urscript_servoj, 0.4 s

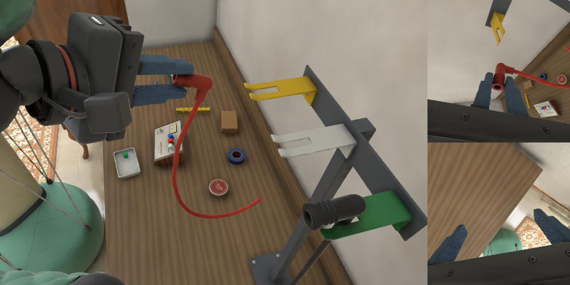R joints 36 7 -18 85 19 -117 20, 874 -144 174, 0 -1 -100, 0 -100 1, 110. L joints 123 7 -128 92 81 -112 -130, 849 86 560, 30 86 -41, -11 -40 -91, 21. Torso joints 856. Camera 1025 -143 783, -31 57 -76, 87 50 2
servoj([0.6368, 0.1307, -0.3220, 1.4880, 0.3294, -2.0363, 0.3468]) # right
rq_move(0) # right
servoj([2.1437, 0.1207, -2.2363, 1.6035, 1.4210, -1.9468, -2.2677]) # left
rq_move(207) # left
set_torso([0.856])

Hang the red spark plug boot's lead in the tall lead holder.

servoj([2.1720, 0.1026, -2.2399, 1.5457, 1.4219, -1.9539, -2.4271]) # left
rq_move(252) # left
